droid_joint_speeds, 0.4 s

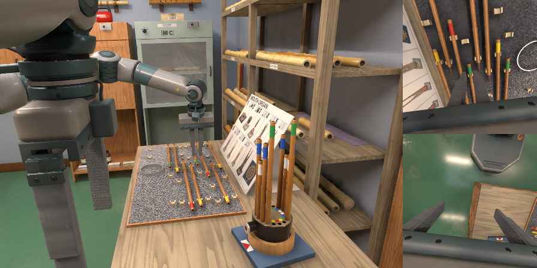R joints 112 50 -88 123 -68 97 -105, 469 -230 278, 0 0 -100, 0 100 0, 128. L joints 102 50 -120 75 -86 76 -66, 684 503 72, 0 16 -99, -100 0 0, 17. Torso joints 617. Base. Camera 567 -526 489, 13 94 -31, 99 -14 -3

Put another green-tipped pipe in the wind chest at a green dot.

[0.00, 0.00, 0.00, 0.00, 0.00, 0.00, 0.00, 0.00, -0.01, 0.00, 0.00, 0.00, 0.00, -0.01, 0.00, 0.87, 0.000, 0.000, 0.000, 0.000]
